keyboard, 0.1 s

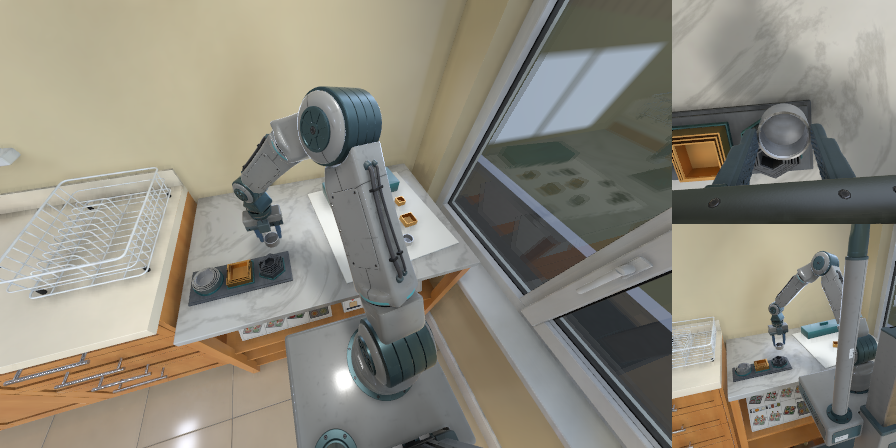R -222 614 452, 1 100 1, 96 -1 26, 49. Base. Head -15 51. Camera 735, 0 77 64, 100 0 0

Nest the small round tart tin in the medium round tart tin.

> a21 f1 s11 x6
